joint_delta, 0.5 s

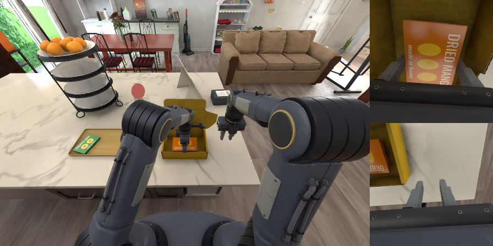R joints -44 31 -50 97 4 61 -3, 463 -202 161, 1 0 -100, 1 -100 0, 30. L joints -42 57 -28 82 7 53 -71, 507 -1 43, 0 0 -100, -100 1 0, 93. Torso joints 583. Base. Head 0 46. Camera 54 -1 683, 70 0 -72, 0 -100 0

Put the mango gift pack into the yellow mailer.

R500500500500500500500500 L513525510506502467499490 B500500500 E500500
